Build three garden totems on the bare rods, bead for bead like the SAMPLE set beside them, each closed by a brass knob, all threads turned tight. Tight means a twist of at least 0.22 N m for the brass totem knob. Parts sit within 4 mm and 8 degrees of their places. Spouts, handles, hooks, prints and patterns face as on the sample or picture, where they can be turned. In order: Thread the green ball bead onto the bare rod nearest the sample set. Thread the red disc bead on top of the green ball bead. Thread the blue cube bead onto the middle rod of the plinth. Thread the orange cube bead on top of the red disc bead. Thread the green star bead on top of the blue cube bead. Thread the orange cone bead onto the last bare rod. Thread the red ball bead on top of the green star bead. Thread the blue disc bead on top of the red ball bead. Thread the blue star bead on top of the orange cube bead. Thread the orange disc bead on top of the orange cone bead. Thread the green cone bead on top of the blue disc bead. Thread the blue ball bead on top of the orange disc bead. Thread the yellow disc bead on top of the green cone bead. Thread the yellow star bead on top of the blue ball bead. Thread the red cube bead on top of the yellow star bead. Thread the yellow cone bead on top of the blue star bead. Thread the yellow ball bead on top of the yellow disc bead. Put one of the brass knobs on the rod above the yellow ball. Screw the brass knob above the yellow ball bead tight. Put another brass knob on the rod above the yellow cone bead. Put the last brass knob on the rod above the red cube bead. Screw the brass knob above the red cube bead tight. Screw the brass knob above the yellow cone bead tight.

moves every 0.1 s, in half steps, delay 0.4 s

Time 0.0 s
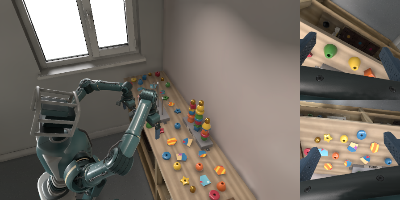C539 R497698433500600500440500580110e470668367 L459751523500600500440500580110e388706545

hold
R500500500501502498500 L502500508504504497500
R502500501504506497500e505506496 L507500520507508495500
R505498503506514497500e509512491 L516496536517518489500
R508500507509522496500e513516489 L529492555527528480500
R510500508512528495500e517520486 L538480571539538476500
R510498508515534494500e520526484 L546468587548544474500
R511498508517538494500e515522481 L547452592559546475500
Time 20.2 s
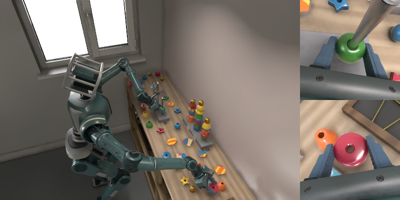C539 R583776401565572476466499406054e475720403 L519775556568572515520501402046e446700604

R461478579500488500500 L500504500
R459478578500488500500e495488497
R459478578500488500500 L498498499
R460478581502488501500 L489492499
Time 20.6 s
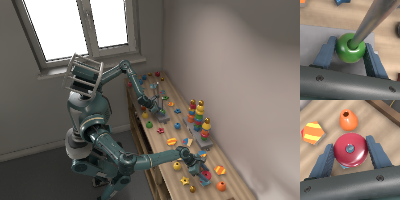C539 R575770416567572481474499403054e470718399 L519781557568572515521501402051e448704604

R458478580502488501500 L478482495
R459476578500488500500 L461466492
R459476578500488500500 L446452495
R459476578500488500500e511482513 L438456521500496500500e461460529
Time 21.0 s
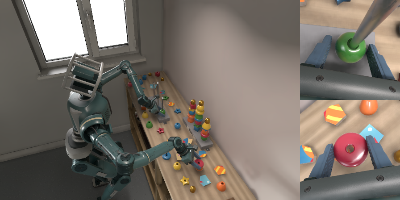C539 R567765433569571487482499402054e468716398 L519781556568572515521501402061e448704604

R458476580500488500500e514478517 L438470550500492500505e451468544
R458478580500488500500e516480520 L445486579500488500500e442484560
R458478580500486500500e519480524 L452496595500486500500e437496566
R459478578502486501500 L458502602500486500500e430504564
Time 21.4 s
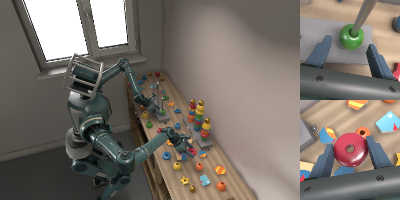C539 R558761449569572493491499400054e469714399 L512775555568572515520501402061e445699606

R459476578502488501500 L458504602500486500500e426524569
R458478580500488500500 L459506603500484500500e418540574
R458476580500488500500 L459508603499484502500e411554570
R457478579500488500500 L461506604501484503500e407552561
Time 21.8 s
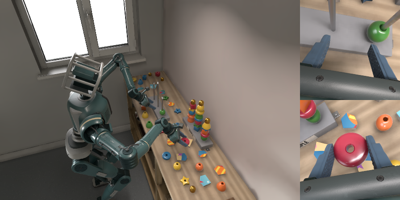C539 R550756466570571499500499400054e472710403 L500771570567571520528501404066e433695618

R458478577500488500500 L461504604502484501500e403556552
R459476578500488500500 L465504604501484498500e406542538
R459478578499488502500 L469506606500484500500e409538528
R458476580500488500500 L473504606500486500500e414540519
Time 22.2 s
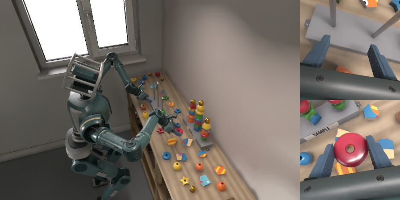C539 R543752481570571505508499400054e477705410 L493772589565572526537501407066e416702633

R458476580500488500500 L474506609500486500500
R458476580502486501500 L480506610500484500500
R459478578502486501500 L485504610500484500500
R459480575500488500500e509472562 L488504610500484500500
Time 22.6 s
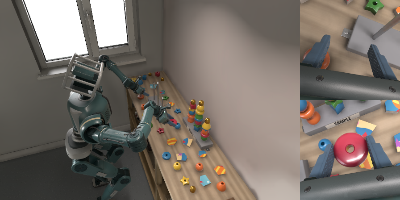C539 R533747499569572511517499401054e482699420 L485773613561572534548501412066e397712642

R458476577500488500500e506470565 L488504610502484501500
R458476580500488500500e505474566 L489504611503484499500
R459476578502488501500e503480565 L490504609501486498500
R459476578500488500500e499480564 L490506609500486500500
